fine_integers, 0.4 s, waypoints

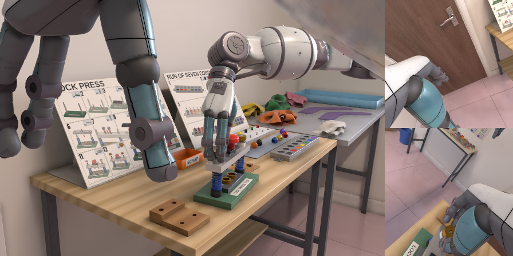R 708 -102 135, 2 0 -100, -13 99 -1, 30, tips 23 33 153, 34 84 155, 10 83 154. L 598 428 305, 0 0 -100, -100 0 0, 119, tips 22 14 152, 30 -130 154, 6 -130 154. Base. Camera 396 625 387, 45 -86 -24, -88 -47 2
70845,-10234,13535,-2066,31182,-91,3041,2279,3265,15289,3435,8386,15455,953,8306,15417,59753,42797,30514,22217,-22194,-46,11900,2152,1358,15193,2991,-12963,15359,581,-13017,15446,0,0,0

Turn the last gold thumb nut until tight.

71081,-10207,13716,-14977,27589,-101,2828,2040,3232,15298,3335,7988,15456,953,7909,15417,59814,42828,30628,22220,-22198,-13,11900,2152,1358,15193,2991,-12963,15358,581,-13017,15446,7,10,5
